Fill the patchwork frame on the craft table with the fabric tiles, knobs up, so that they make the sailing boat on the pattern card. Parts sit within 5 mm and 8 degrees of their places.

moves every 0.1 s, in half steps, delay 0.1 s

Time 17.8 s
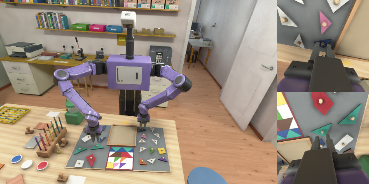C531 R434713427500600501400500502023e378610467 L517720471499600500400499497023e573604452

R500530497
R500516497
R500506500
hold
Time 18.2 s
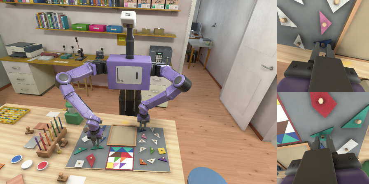C531 R434720426500600500400500502023e380614466 L517720471499600500400499497023e572604452

hold
R500500500
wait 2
L499506502
L500514503
L500520503
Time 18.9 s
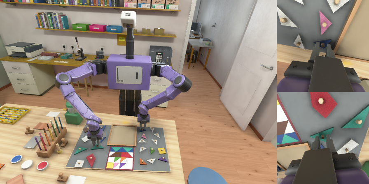C531 R434720426500600500400500502023e381614465 L517721471499600500400499497023e572605452

L500522500
L500516500
L500512500
hold
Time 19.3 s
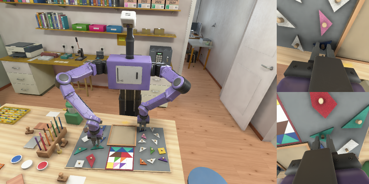C531 R434720426500600500400500502023e381614465 L517724471499600500400499497023e571608452

L500502500
hold
hold
L500500500500500500485
hold
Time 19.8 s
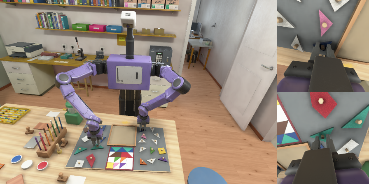C531 R434720426500600500400500502023e381614465 L517724471499600500400499497011e571608452

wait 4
L500498500
L500496500
L500488500
L500478500
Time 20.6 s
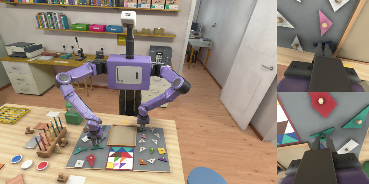C531 R434720426500600500400500502023e381614465 L517724471499600500400499497010e571607452

L499468502500502500500
L499460502500510500500
L494460500500524500500
L489464501500542500500
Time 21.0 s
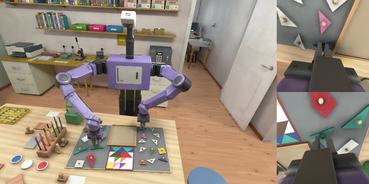C531 R434720426500600500400500502023e381614465 L517718471499600500400499502010e572602452

L483472501500566500500e473470498
L477480502498588499500e463474494
L475488502498610499500
L472494502498624499500
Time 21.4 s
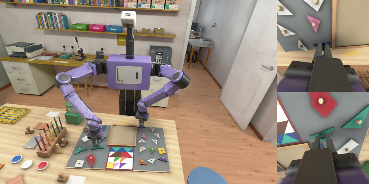C531 R434720426500600500400500502023e381614465 L514714471499600500407499538010e569598452

L469498499500632500500
L467500501500636500500e439482494
L467500501500638500500e442486497
L467500501500638500500e446486498
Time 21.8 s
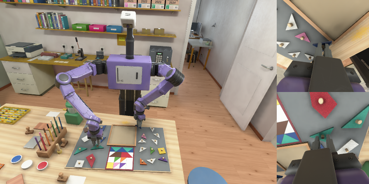C531 R434720426500600500400500502023e381614465 L509714472500600500458500591010e558593450

L469500502500638500500e448486499
L466502502499638502500
L469502502499634502500
L470506501499626502500e452494503
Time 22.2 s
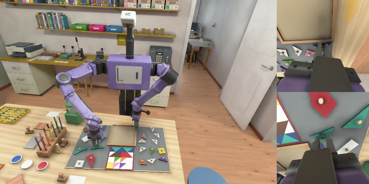C531 R434720426500600500400500502023e381614465 L504714472500600500536500593010e549591450

L476506500499610502500e459498504
L477508502500592500500e469504502
L483508501500572500500
L489506501500552500500
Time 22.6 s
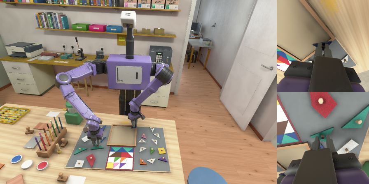C531 R434720426500600500400500502023e381614465 L499715472500600500586500551010e541591451

L493504502500534500500
L496502502500520500500
L497502500
hold
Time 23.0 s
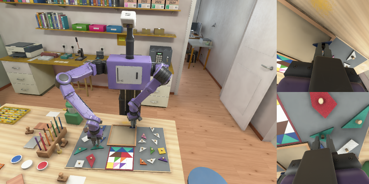C531 R434720426500600500400500502023e381614465 L498716472500600500593500537010e539591451

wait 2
R502506501 L500508500
R502510501 L503516500500498500500
R502516501 L503522500
R500516500 L503524500
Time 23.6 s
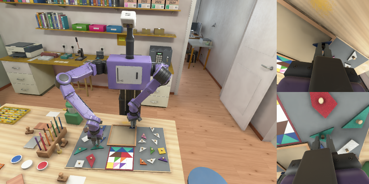C531 R434721426500600500400500502023e381615465 L498718472500600501593500537010e539593450

R500516500 L500524500
R500514500 L499520502
R500510500 L500516500
R500506500 L503512503
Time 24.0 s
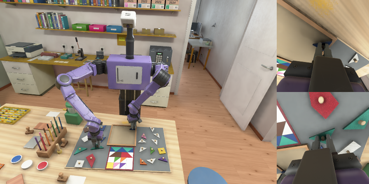C531 R434724426500600500400500502023e382616465 L498721472500600501593500537010e538595450

L504510501
hold
L502504501
hold
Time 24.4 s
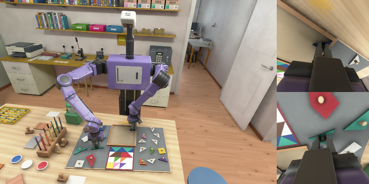C531 R434724426500600500400500502023e382616465 L499723472500600501593500537010e538597450

hold
R500500500500500500485 L500502500500500500513
hold
hold
hold
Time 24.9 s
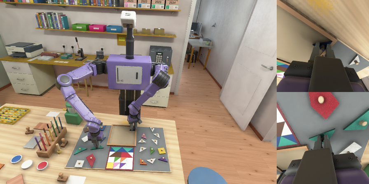C531 R434724426500600500400500502010e382616465 L499723472500600500593500537023e538597450

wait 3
R500498500 L500498500
R500494500 L500494500
R500484500 L500484500
R502472501 L502476501500498500500
R505462504500494500500e488482508 L504466498500496500500
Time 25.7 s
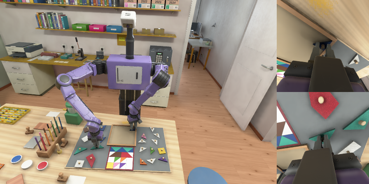C531 R434722426500600500400500502010e381615465 L499721472500600500593500537023e538595450

R511458509500486500500e486484509 L509464492500492500500
R521460518500468500500 L519466482500482500500e534468503
R533466529500450500500 L531472471500472500500
R548476542500428500500 L547480456500458500500
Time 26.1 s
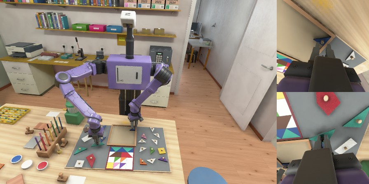C531 R437716429500600500401500487010e380612466 L501716470500600500589500545023e543590451

R562486554500410500500e516496488 L559486445500448500500
R571492565500394500500e523502483 L568492434500438500500
R579496571500384500500e534506476 L573496428500432500500
R582498574500378500500e539508473 L576500425500430500500
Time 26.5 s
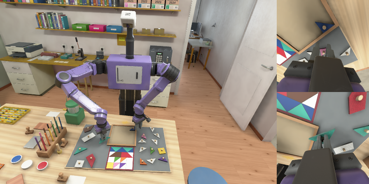C531 R448714439500600500423500436010e383612463 L512714460500600500570500572023e554586452

R583500575502374501500e548512470 L579500425500428500500
R583500575500374500500e553514469 L579500425500428500500
R582500574500374500500e559514469 L577500424500428500500
R583500575501376498500e564512469 L577500424500428500500
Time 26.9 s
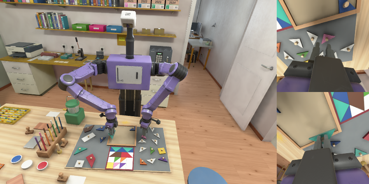C531 R462714451500600500485500401010e392613458 L524714447499600500535500594023e565586454

R583500575500374500500e572516470 L578500422501428498500
R583500575500374500500e579514471 L580504424501428498500
R582502574500376500500e583518474 L579506425500428500500
R577504570500384500500e584522480 L575514430498432499500
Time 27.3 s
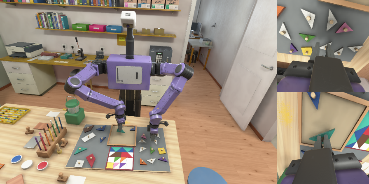C531 R474714462500600500547500412010e401615454 L536714436499600501498499600023e572586456

R571506565501392498500e577520485 L567518436498438499500
R559508554501408498500e569522491 L556522445498448499500
R548508545501424498500e555520495 L545522454500456500500
R535508533498446499500 L535520466500468500500
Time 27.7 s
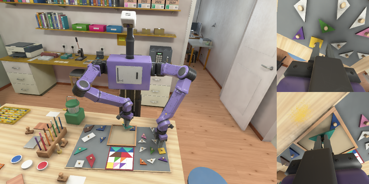C531 R486715473500600500591500459010e416619451 L548718425500600500461500592023e579591457

R526506522498462499500 L523516477500478500500
R514504515500478500500 L515510486500488500500
R506502508500488500500 L507506492500494500500
hold
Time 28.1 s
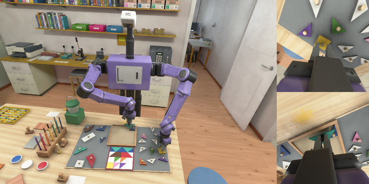C531 R490716476500600500597500475010e420621451 L551720422499600500452499588023e579594457

R502500501
hold
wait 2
R498506499500498500500 L499504502
R498514499 L499508502
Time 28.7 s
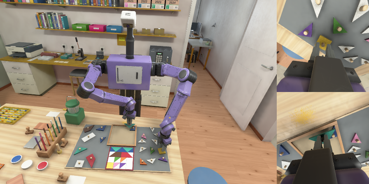C531 R490716476500600500597500477010e421621451 L551720421499600500452499588023e580594457

R498522499 L499514502
R500524500 L500518500
R500524500 L500518500
R499520502 L500514500
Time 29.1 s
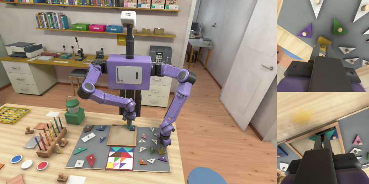C531 R490719476500600500597500477010e421622451 L551722422499600500452499588023e579596456

R502516501 L500508500
R504512501 L499506502
R506508502
R506506502e503512503
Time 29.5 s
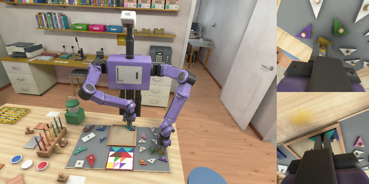C531 R490722476500600500597500477010e423624452 L551724422499600500452500588023e578597455

hold
R502502501
hold
hold
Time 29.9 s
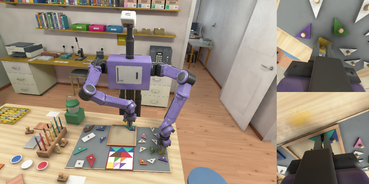C531 R491723477500600500597500477010e423626452 L551724422499600500452500588023e578597455

R500500500500500500513 L500500500500500500485
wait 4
L500500500500500500497
L500498500
R500498500 L500496500
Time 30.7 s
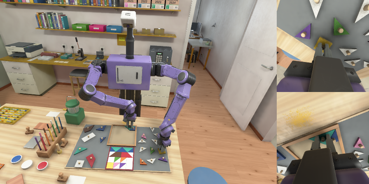C531 R491723477500600500597500477023e423626452 L551724422499600500452499588010e578597455

R500490500 L500488500
R500480500 L500478500
R494472498500498500500 L496468502
R490466494 L490460502e505470510
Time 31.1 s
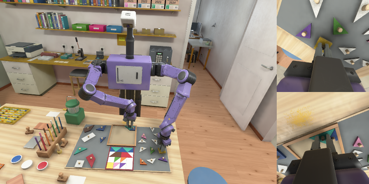C531 R491720476500600500597500478023e422624451 L551721422499600500452500588010e579595456

R473464482500496500500 L473460506e495468506
R455468469500492500500 L452462509500502500500e482470500
R430476452500488500500 L423472515500504500500e457474489
R405484438500482500500e395470517 L396480518500508500500e431480479
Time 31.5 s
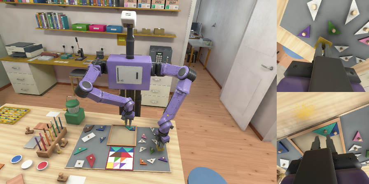C531 R486715473500600500598500481023e418620451 L546716423499600500452500588010e578591457

R383490422500480500500e376470530 L374488523500508500500e413486475
R366496413500478500500e367470543 L359494528501510498500e398492474
R359498406500476500500e370472554 L350498531500510500500e392500478
R356500403500474500500e379476562 L346500533500510500500e388506482
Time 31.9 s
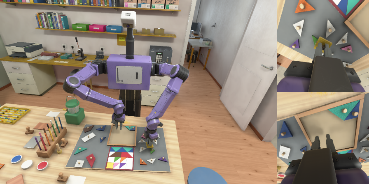C531 R464714458501600500600499494023e393613457 L522714427500600500457500590010e560588452

R356500403500474500500e394480567 L345500532500510500500e390512489
R356500403500474503500e408484566 L345500532500510500500e393518495
R357502402499474502500e424492563 L345500532500510500500e397524500
R356504401499474502500e439498558 L346500530499510502500
